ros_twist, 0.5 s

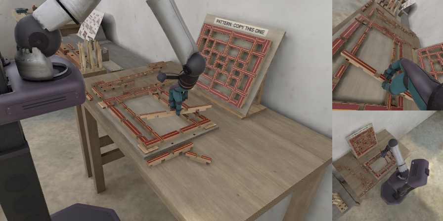R 475 -102 886, -2 -10 -99, 26 96 -10, 9, tips 15 31 125, 24 55 125, 7 55 125, -10 42 56, -22 42 51. Base. Camera -53 -769 1377, 50 70 -50, 82 -57 3

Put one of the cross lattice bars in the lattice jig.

twist: {linear: {x: -0.059, y: -0.039, z: -0.019}, angular: {x: -0.05, y: 0.02, z: 0.29}}
gripper: {position: 0.000}
thumb: {thumb_x: 0.000, thumb_y: 0.000, thumb_z: 0.000}
index: {index_x: 0.000, index_y: 0.000, index_z: 0.000}
middle: {middle_x: 0.000, middle_y: 0.000, middle_z: 0.000}
ring: {ring_x: 0.000, ring_y: 0.000, ring_z: 0.000}
little: {little_x: 0.000, little_y: 0.000, little_z: 0.000}
cmd_vel: {linear: {x: 0.000, y: 0.000}, angular: {z: 0.000}}
